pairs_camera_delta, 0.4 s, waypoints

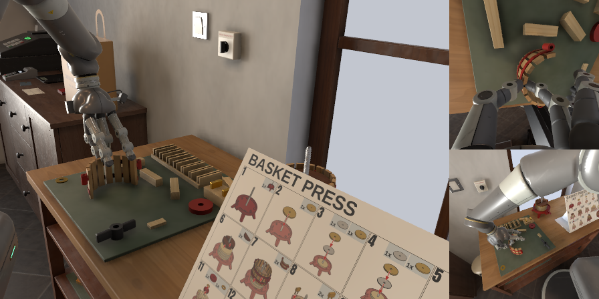R -322 14 1056, 14 97 19, 65 5 -76, 1, tips 0 -13 175, 30 103 173, 0 11 178, -30 104 172. Base. Camera 1316, 3 -93 -38

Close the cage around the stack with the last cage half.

position x=+44 y=-20 z=-39 rotation rx=-0.1 ry=-8.3 rz=-3.7 grip=-1 thumb thumb_x=+0 thumb_y=+13 thumb_z=-6 index index_x=+0 index_y=-4 index_z=+2 middle middle_x=+0 middle_y=-21 middle_z=-10 ring ring_x=+0 ring_y=-9 ring_z=+3 | base forward=+0 left=+0 turn_left=+0.0
